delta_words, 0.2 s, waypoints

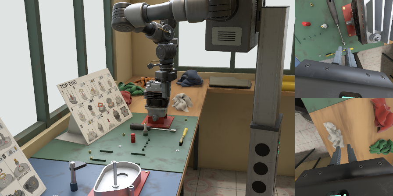R 117 347 1998, 0 100 0, -96 0 26, 20. L 83 444 1573, 0 100 0, 68 0 73, 15. Base. Camera 1435, 0 28 96, 100 1 0

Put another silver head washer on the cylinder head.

R right 0 L left 15 up 47 away 40 tipaway 0 close 1 B500500500
